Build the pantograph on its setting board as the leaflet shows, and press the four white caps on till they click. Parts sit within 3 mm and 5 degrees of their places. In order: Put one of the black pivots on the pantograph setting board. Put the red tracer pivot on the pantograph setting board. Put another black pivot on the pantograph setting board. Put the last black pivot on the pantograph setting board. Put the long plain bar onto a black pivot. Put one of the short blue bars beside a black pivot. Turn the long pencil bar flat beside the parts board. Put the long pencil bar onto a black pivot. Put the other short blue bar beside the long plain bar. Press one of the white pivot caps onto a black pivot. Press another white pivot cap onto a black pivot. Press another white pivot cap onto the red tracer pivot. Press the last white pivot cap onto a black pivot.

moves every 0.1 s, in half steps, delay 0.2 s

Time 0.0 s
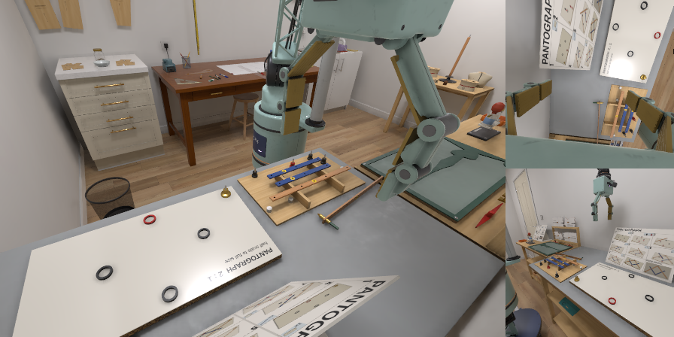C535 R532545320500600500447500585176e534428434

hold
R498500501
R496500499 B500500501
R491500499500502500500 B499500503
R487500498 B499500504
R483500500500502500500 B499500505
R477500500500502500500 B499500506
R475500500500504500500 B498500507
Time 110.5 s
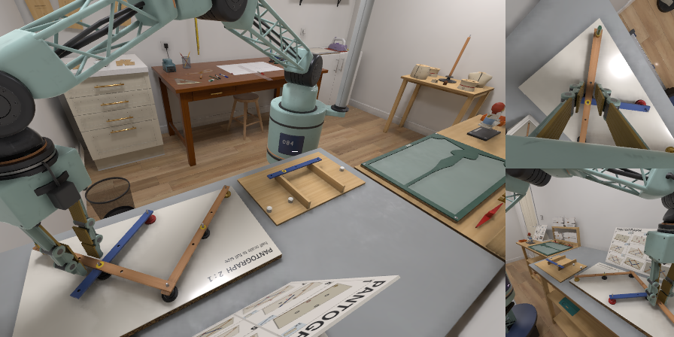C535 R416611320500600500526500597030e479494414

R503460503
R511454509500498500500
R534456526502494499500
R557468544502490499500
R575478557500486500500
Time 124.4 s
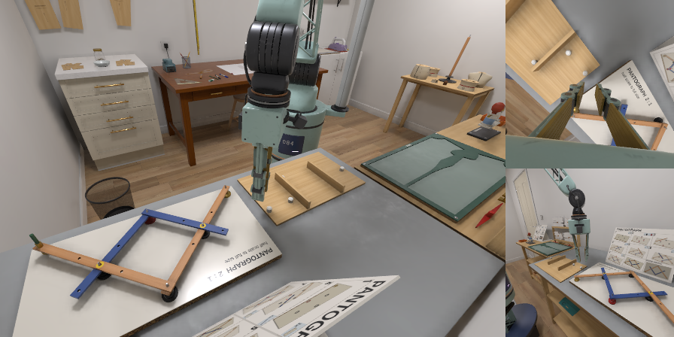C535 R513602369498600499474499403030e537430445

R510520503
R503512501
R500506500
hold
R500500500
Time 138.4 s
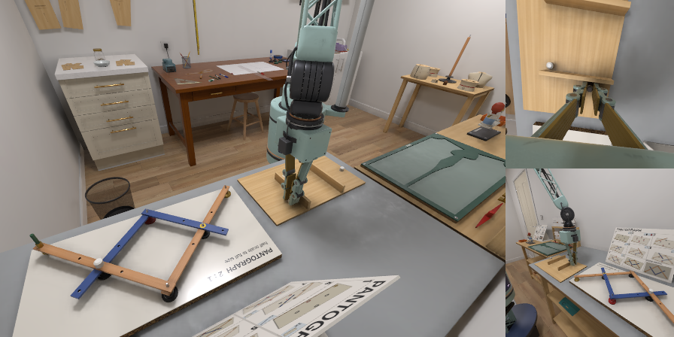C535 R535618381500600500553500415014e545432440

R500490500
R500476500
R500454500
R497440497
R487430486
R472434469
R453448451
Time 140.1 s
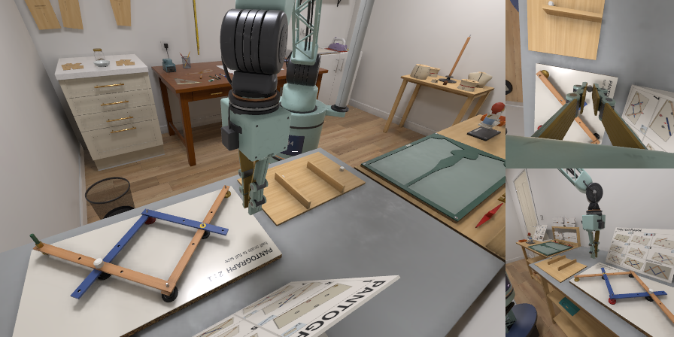C535 R501596345502600502553501415014e527442432

R426504422
R426504422
R427504424
R428508426
R432512431
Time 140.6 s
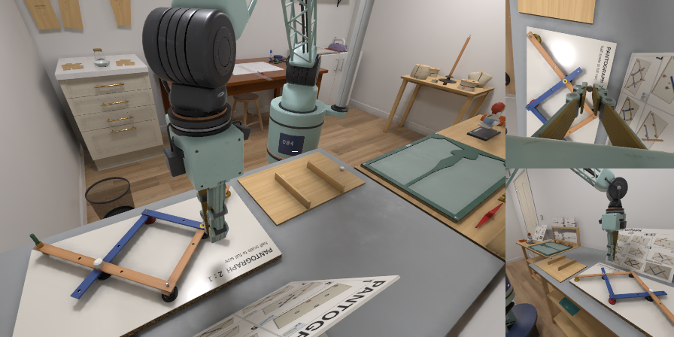C535 R481596325502600502553501415014e516459420

R441518440
R454520452
R469522466
R480522477
R490518489497500503500
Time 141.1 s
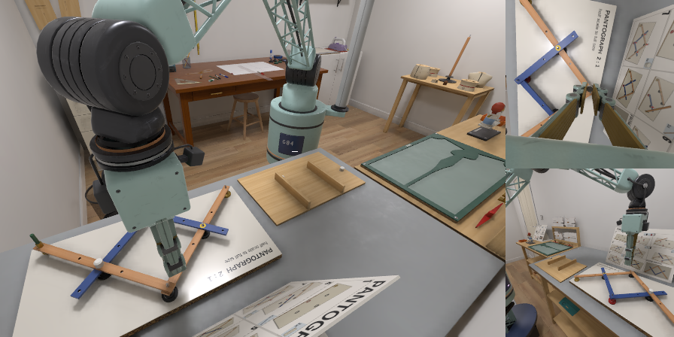C535 R466599309502600502553501415014e508476410

R494514496
hold
R500502500
hold
hold
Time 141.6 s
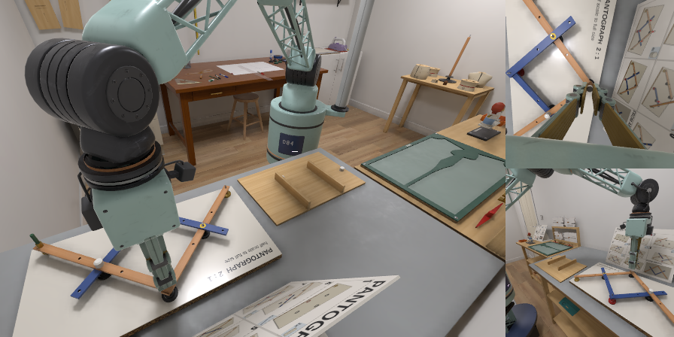C535 R464603307500600500553500415014e507477409

hold
R500508500
R498516501
R498520501
R500518500
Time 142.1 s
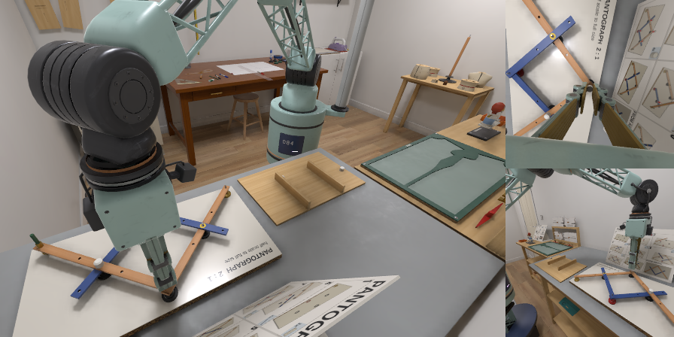C535 R464604307500600500553500415014e507478409

R500514500
R500510500
hold
hold
R500506500
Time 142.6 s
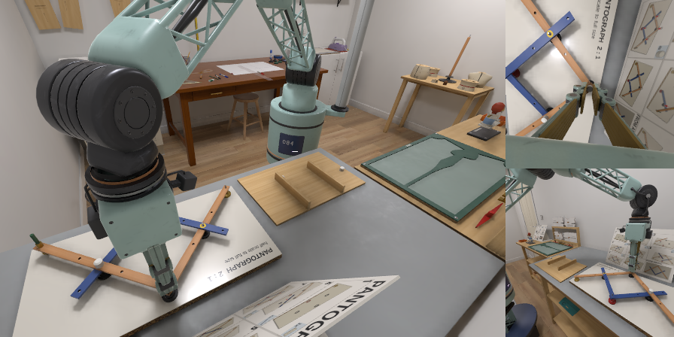C535 R464607307500600500553500415014e507479408

R500510500
R500512500
R500514500
hold
hold
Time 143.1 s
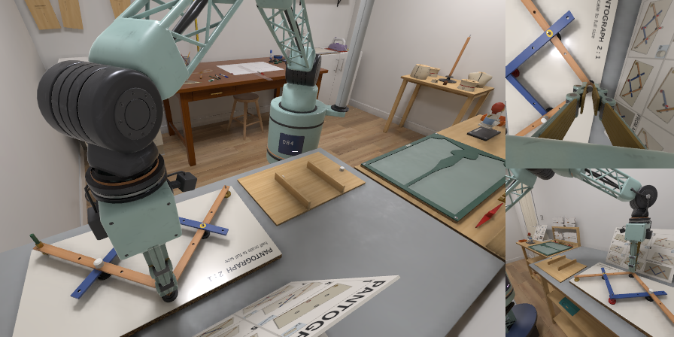C535 R464607307500600500553500415014e507480408

R501510502
R501506502
R500504500
R500502500500500500515
hold
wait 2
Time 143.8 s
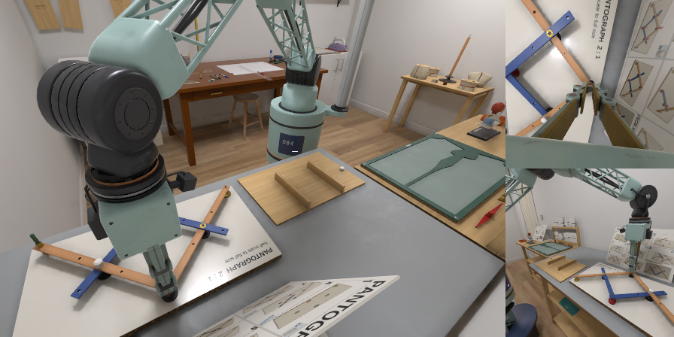C535 R464607307500600500553500415018e507479408

hold
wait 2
R500488500
R503476501
R509464507
R519460517
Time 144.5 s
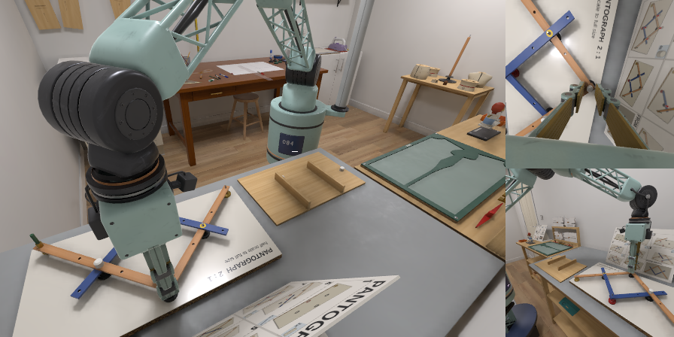C535 R464606307500600500553500415030e507478409

R538466538
R557474554
R572484568
R578490573
R579496576
